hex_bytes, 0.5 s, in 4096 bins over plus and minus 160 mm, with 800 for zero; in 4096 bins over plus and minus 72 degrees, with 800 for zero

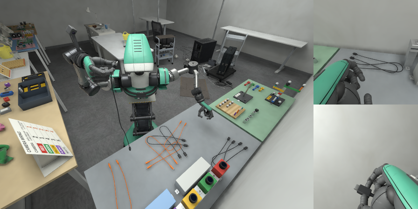R -141 229 440, 100 10 2, 2 1 -100, 6, tips 18 32 107, 18 60 108, 6 45 63, -10 43 56, -22 42 51. L 385 756 670, -15 87 -47, -95 1 32, 17, tips 17 -25 106, 17 -70 108, 6 -44 74, -10 -40 66, -21 -39 60. Base. Camera 1748, 2 68 74, 100 -2 0

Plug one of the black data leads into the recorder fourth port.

800800800800800800FFF800800800800800800800800800800800800800800800800800800800800800D11800800800800800800800800800800800800800800800800800800
